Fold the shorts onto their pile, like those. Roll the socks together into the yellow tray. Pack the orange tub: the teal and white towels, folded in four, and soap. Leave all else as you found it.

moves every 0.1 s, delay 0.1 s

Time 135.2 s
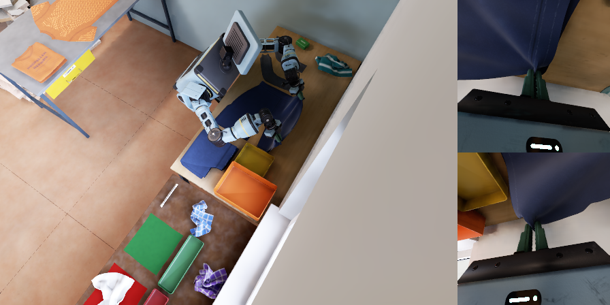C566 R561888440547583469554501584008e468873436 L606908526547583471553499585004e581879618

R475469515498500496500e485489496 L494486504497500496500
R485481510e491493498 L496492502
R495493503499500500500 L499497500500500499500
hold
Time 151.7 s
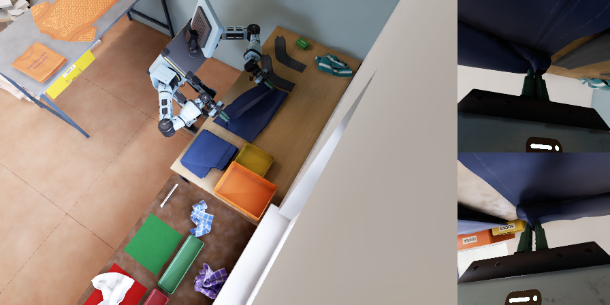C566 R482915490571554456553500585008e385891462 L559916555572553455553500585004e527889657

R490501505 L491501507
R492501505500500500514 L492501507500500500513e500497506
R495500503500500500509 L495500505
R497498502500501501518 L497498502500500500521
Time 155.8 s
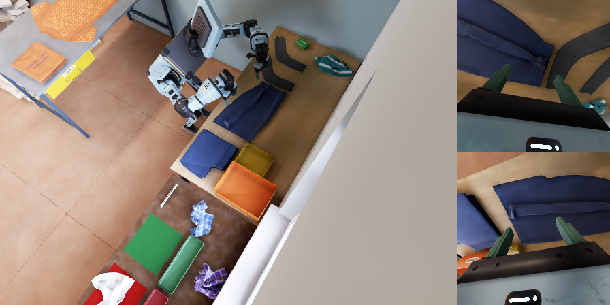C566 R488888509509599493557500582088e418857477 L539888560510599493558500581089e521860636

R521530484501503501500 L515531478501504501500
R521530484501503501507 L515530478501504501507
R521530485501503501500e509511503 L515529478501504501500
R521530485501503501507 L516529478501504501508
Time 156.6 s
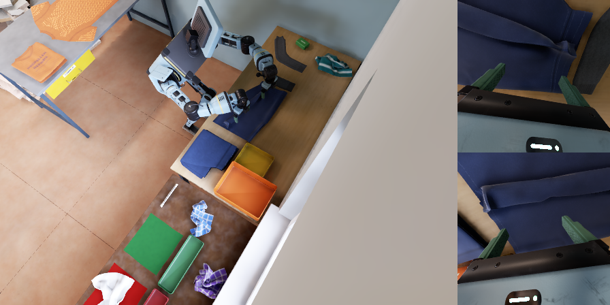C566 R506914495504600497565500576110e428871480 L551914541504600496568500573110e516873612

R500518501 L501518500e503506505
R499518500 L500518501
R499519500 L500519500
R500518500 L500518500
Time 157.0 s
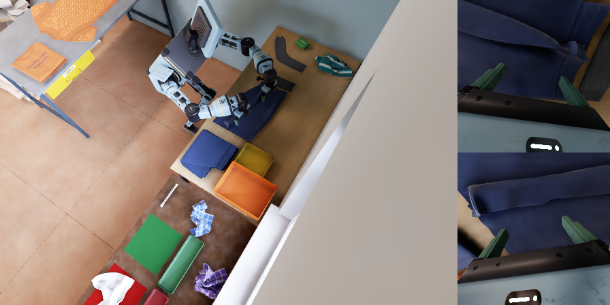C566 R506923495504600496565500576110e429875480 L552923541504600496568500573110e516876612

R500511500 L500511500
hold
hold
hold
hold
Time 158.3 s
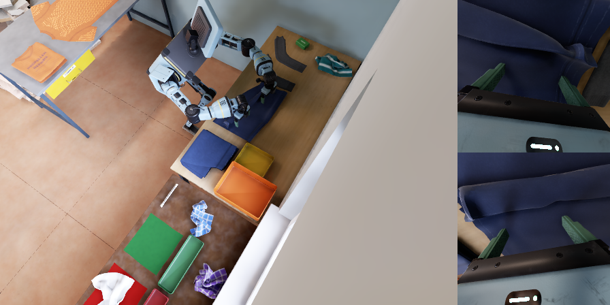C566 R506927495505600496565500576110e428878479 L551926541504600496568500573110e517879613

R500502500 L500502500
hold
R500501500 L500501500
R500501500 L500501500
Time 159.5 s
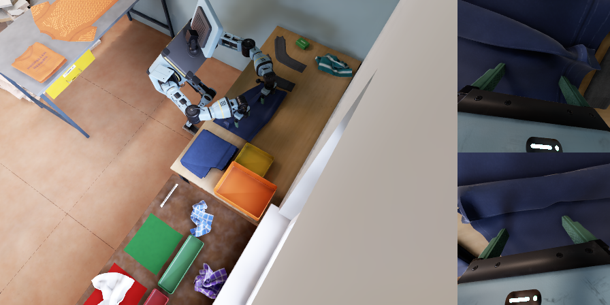C566 R506928495505600496565500576110e429879479 L551928541504600496568500573110e517880613

hold
R500501500 L500501500
hold
hold
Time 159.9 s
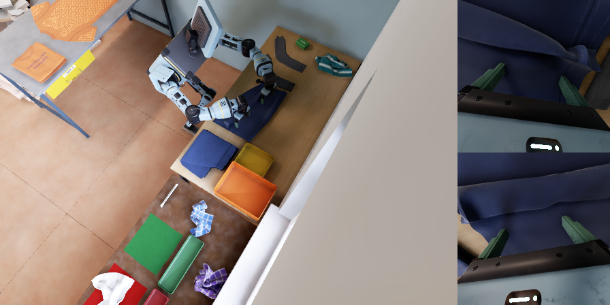C566 R506929495505600496565500576110e429879479 L551929541504600496568500573110e517880613

hold
R494500503 L495500503500501500500
R489500507 L490500507
R487500509 L489500508500501500500
R487500509 L489500508500502500500
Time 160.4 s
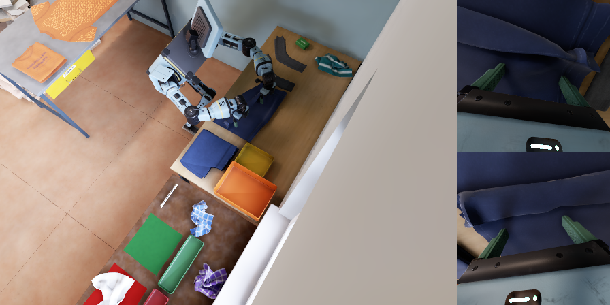C566 R504929497505600496565500576110e427879478 L549929542505600496569500573110e519880616

R487500508 L488500508
R487500508 L488500508500501501500
R487500508 L489500508500501501500
R487500509 L489500508500502500500
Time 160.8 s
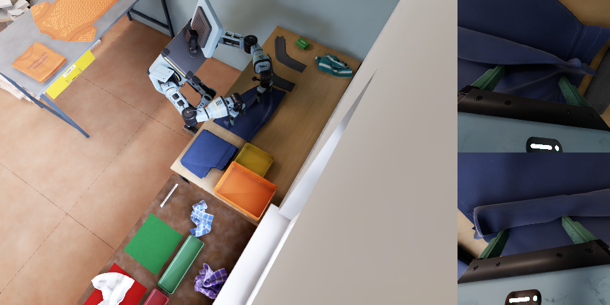C566 R498929501505600496565500576110e423879475 L544929546505600496570500571110e521881622

R487500508 L489500508500502500500
R487500508 L489500508
R487500508e494495497 L488500508500501501500
R487500508e494495497 L488500509500502501500
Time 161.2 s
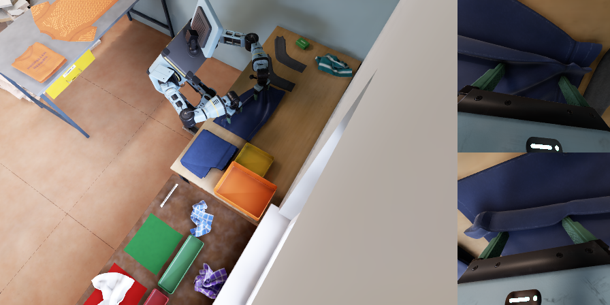C566 R492929504505600496565500576110e420880473 L539929549505600495572500569110e523882628

R487499509 L489500508
R487500509 L489501508500501500500e503498509
R488499508 L488500508500502500500e502495510
R487500508 L488500509e502499509
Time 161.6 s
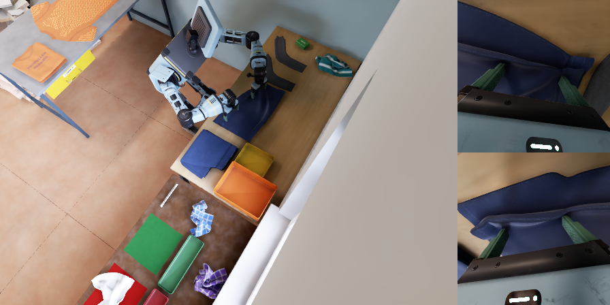C566 R487929508505600496565500576110e417879471 L534929553504600495574500568110e525881632

R487500508 L489500508500501500500
R487501508 L489501508
R487499508 L489499508500501501500
R488500508 L489500507500502501500
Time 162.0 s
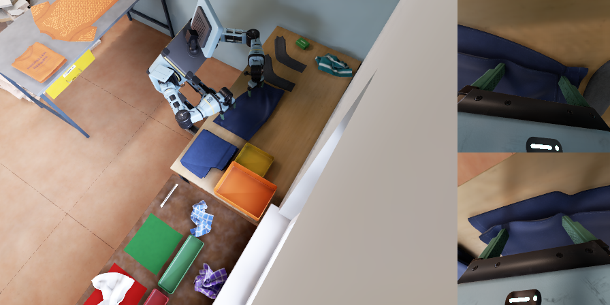C566 R481929512505600496565500576110e414878470 L529929557505600495575500566110e526881637

R493500505500501501500 L494500505
hold
R500500500 L500500500
hold
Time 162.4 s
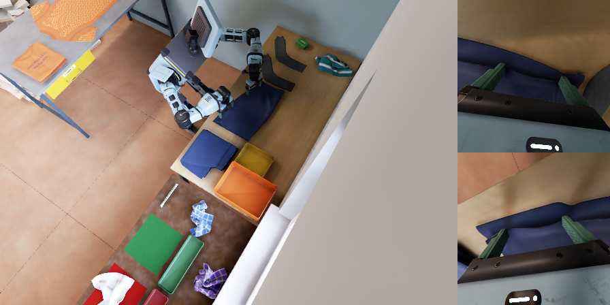C566 R478929514504600496565500576110e413878470 L527929559504600495576500565110e526881639

hold
hold
R502493499500499500500 L502493498
R505487497 L504487496501500500500
R511490492 L509489491
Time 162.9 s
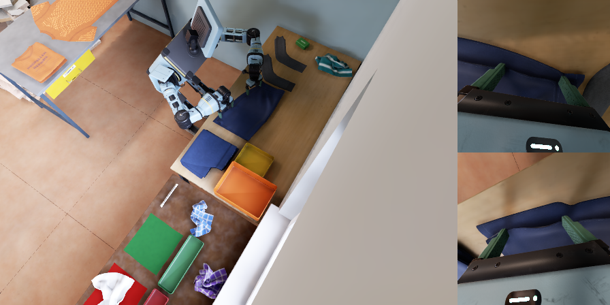C566 R478927514504600496565500576110e413878470 L527928559504600495576500565110e526881638

R515498489 L512498487
R511505493 L509505491
R503508499500500499500 L503508498
R500508501 L499508501
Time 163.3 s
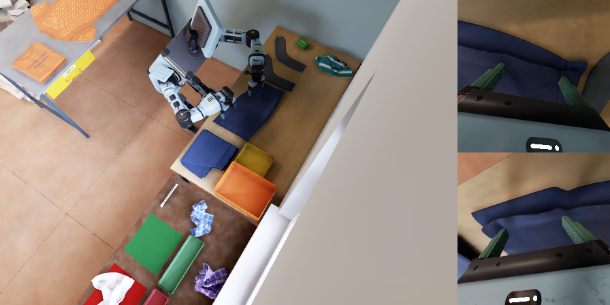C566 R483926510504600496565500576110e415878471 L531926555504600496576500565110e525880634

R499508500 L498508501
L500506500
hold
L500500500
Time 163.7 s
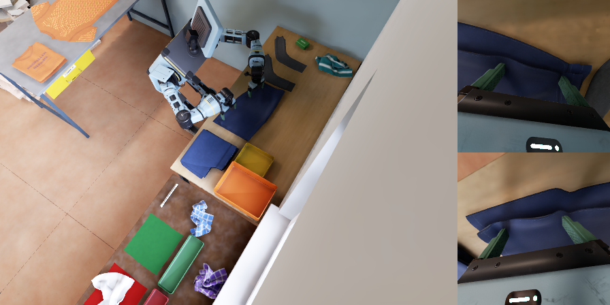C566 R483929511505600496565500576110e415879471 L530929555504600496576500565110e525882634

hold
R500501500
hold
R500502500 L500501500
L500502500
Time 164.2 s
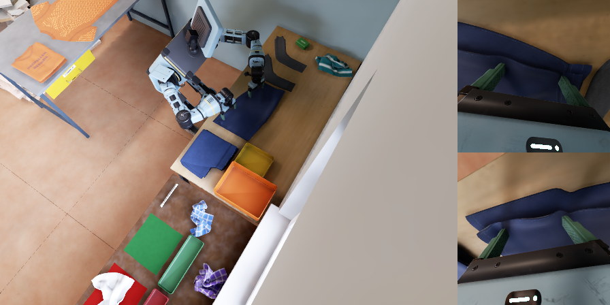C566 R483929511505600496565500576110e415879470 L530929555504600496576500565110e525882634

R500502500 L500502500
L500502500
R500502500
L500502500
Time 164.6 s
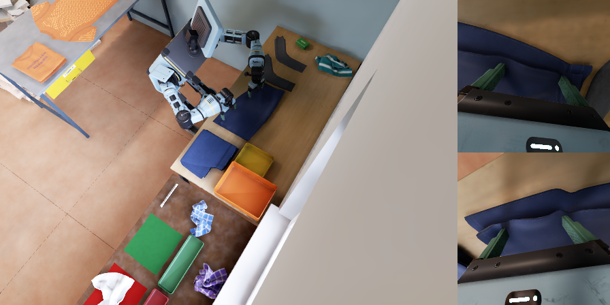C566 R482930511505600496565500576110e415880470 L530930555504600496576500565110e525882634

hold
hold
R500501500
R498502501 L498502501500501500500
R497502502500499500500 L496502502
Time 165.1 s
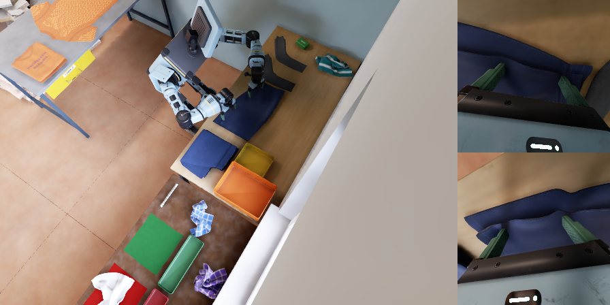C566 R482930511505600496565500576110e415880470 L530930555504600496576499565110e525882634

R496501503 L495502503499501500500
R495501504501498500500 L495502503500502500500
R495502504 L495502503500502501500
R495502503 L495502503500502501500
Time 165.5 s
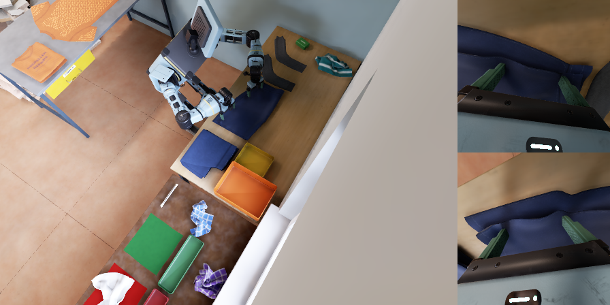C566 R481930512505600496563500578110e414880470 L529930556505600495578499563110e525882635

R495502503500499501500 L495502504
R495502504500498501500 L495502504500502501500
R495501504 L495502503
R495502503501499500500 L495503503500502500500
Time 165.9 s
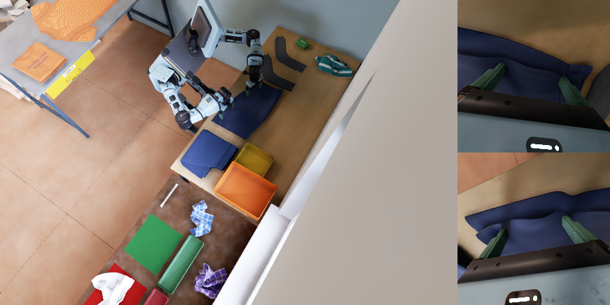C566 R479930513505600496561500579110e414880470 L527930557504600495579500561110e526883637

R495502503501499500500 L495502503
R495501503500498500500 L495502503500501501500
R497502502
R499502501
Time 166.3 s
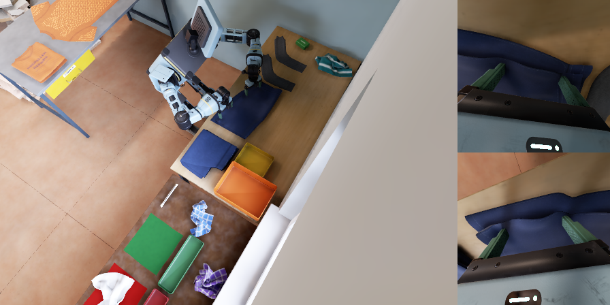C566 R477930514505600496560500580110e413880469 L525930558505600495580500560110e526883638

L499502501
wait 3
R500491500 L500492500
R501480500501500500500 L501482500501501501500
R501474499 L501476499
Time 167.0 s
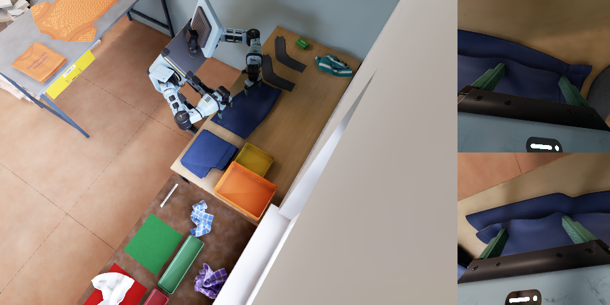C566 R477929514505600496560500580110e413880469 L525928559504600495580500560110e526882638

R501474499501500500489 L502474499500499501489
R502469504500499500500 L503470500500494501500
R503466509499498500485 L503466501499490500479
R503464511499498499500e508478508 L503463502499489499500e497478499
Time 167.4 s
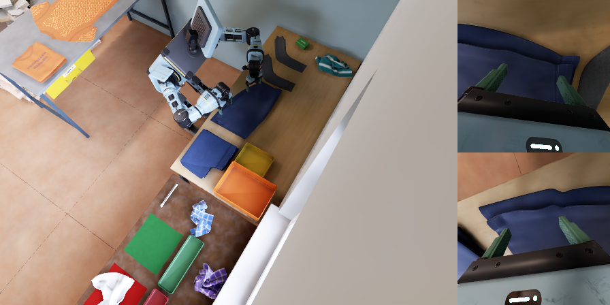C566 R477916515505600497559499580099e414874470 L526917558503600496578500562099e525877637

R502463512500497499489e506477508 L504463502499488499489e497477498
R502463512500497499500e505488505 L504463501499488499500e495476498
R503464511499497499489e508481510 L504464502500488499489e493472498
R503464511499497499500 L504464502500488499500e492472498
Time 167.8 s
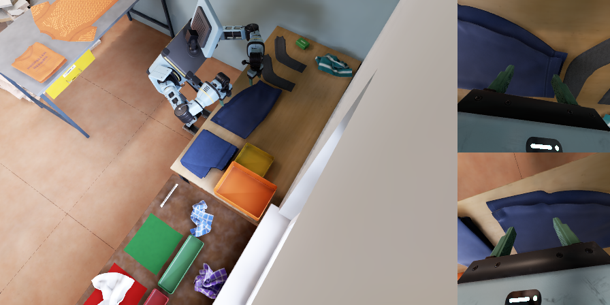C566 R478900520507600497556499583077e417866474 L528900559505600495566500575077e524867636

R502466511499498499500 L503466502499488499500e493479497
R501480506 L502479501e495487500
L501494500500498500500e498495500
hold
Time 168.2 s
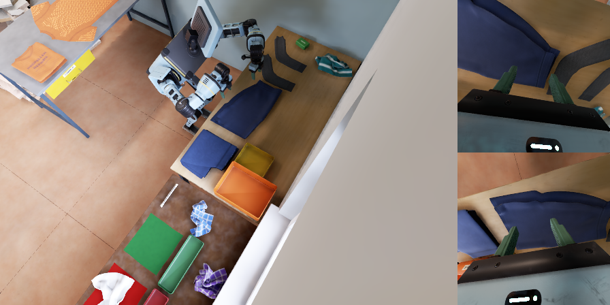C566 R479887524508600495553500585066e420858478 L529887560508600495554500584066e521858636

R500500500
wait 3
R500500500
hold
hold
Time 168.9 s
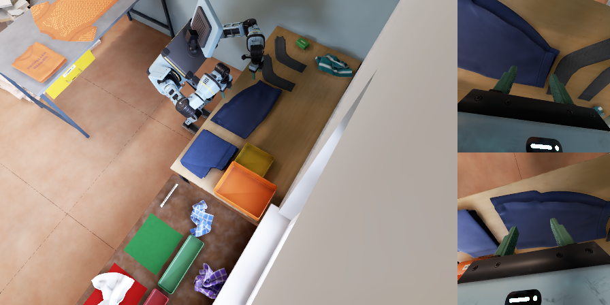C566 R479887524508600495554500584066e420858478 L529887560507600495553500585066e521858635

B501501500
B503505500
B505511500
B507517499
B510522499
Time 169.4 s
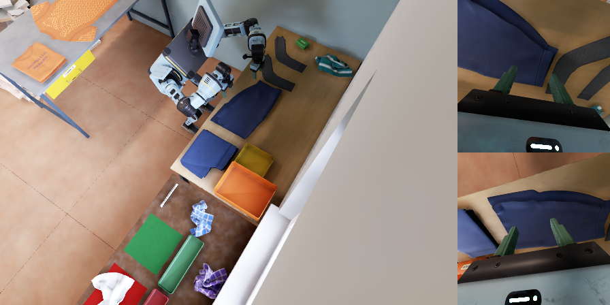C566 R482887526508600496554499584066e422858480 L532887562508600495553500585066e523858637

B512526499
R501500500 B514529499
B515532499
B515534499
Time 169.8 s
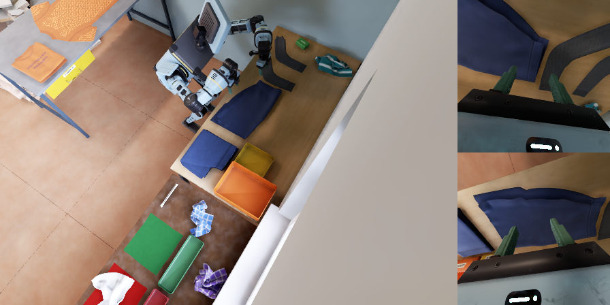C566 R493887533508600496554499584066e432858486 L543887568507600495554500584066e533858643

B516535499
B516535499
B515534498
B514532498
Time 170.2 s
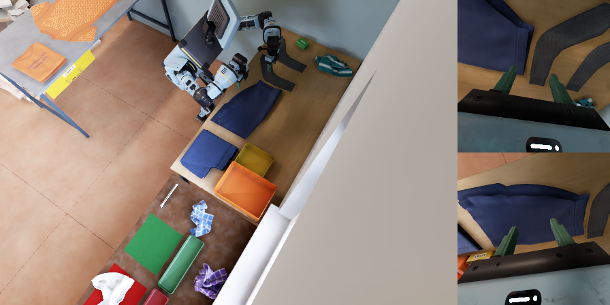C566 R507887542508600495554500584066e446858496 L557887578507600495554500584066e547858652

B514529499
B512525500
B510521499
B507517499
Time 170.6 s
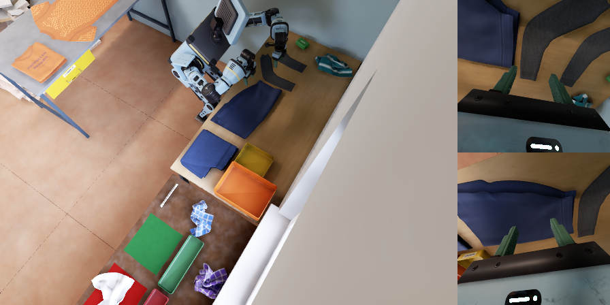C566 R519887550508600495554500584066e457858504 L568887585507600495554500584066e559858660

B505511500
B502505500
hold
hold
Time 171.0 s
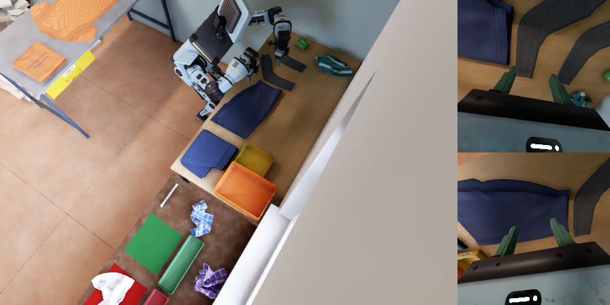C566 R522887552508600495555500584066e462858507 L572887587507600495554500584066e564858663

hold
hold
hold
hold
R507509508498500499497 L500508488500500502497
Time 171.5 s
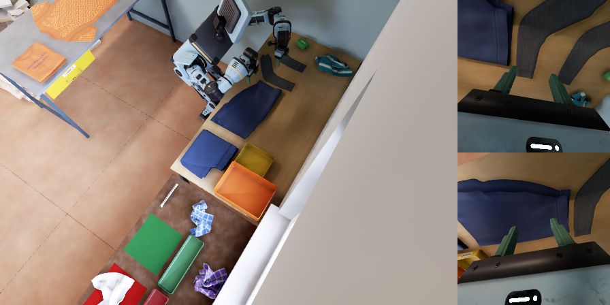C566 R522887552508600495555500584066e461858507 L572887587507600495554500584066e564858663

R514517516496500497495 L501517476501500504495
R517521518496501497500 L502522472502500504500
R517521517497501497500 L502520472501500504497
R516520518496500496500 L501519472500501504500
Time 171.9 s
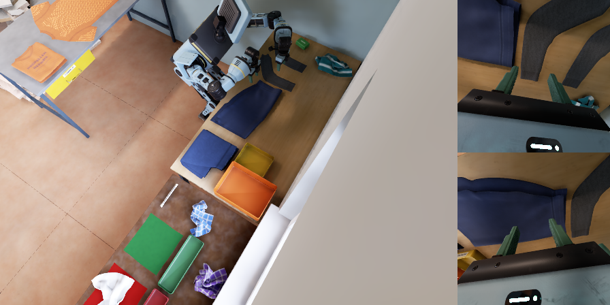C566 R527893557511599491555502583061e467859510 L572893579503600497554501584061e563861654

R516519518496500496495 L501520473501501504497
R516520518496501497500 L501520473501500504500
R516521518496501497497 L501520472501500504500
R516520518496500496500e516501516 L502519472500500504500
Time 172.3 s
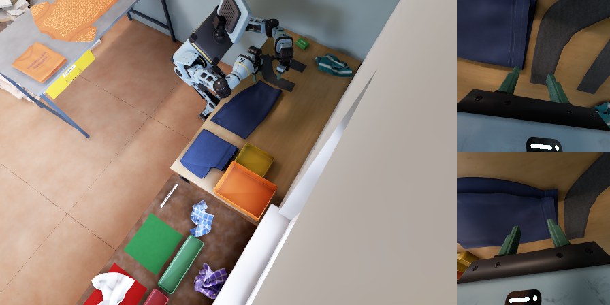C566 R534902565515598485556504583056e475861516 L572902566496600499555504584055e558866640

R516520517496500496500 L501520474500500504500
R512524511 L499524482
R507529505 L497529490500501500497
R506531503 L497531494
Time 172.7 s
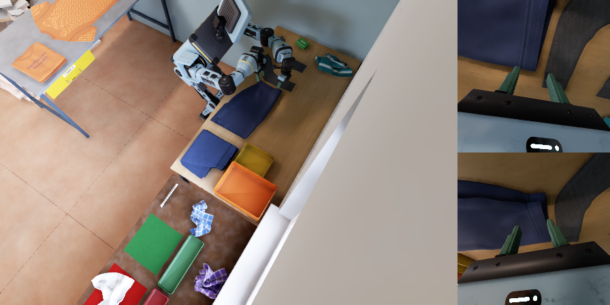C566 R540911572519596479557506582053e482864522 L572911556490599499555506583055e549871626

R505529503 L496529494
R503522501 L498522497
R501515500 L499515499e502503501
R500511500 L500511500e502502501
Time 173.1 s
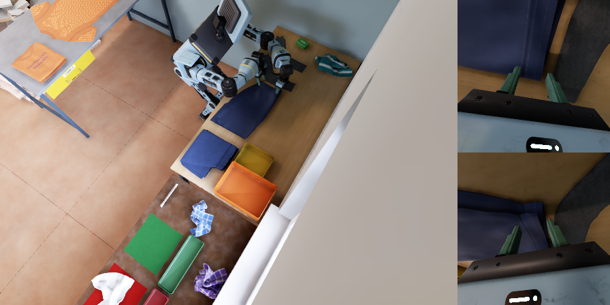C566 R542924573520596480556506582053e484871523 L571924553490599499555506583052e550878626

R500510500 L500509500
R500506500 L500507500
hold
R500500500
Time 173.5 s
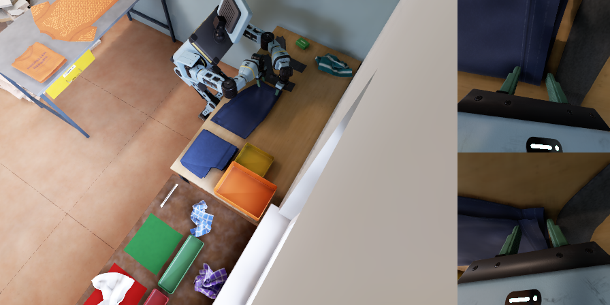C566 R543928573520596480556506582053e485873522 L571928553490599499555506583052e551879627

hold
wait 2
R500502500 L500502500
R500506500 L499506499501499500500
R500507500 L499508499
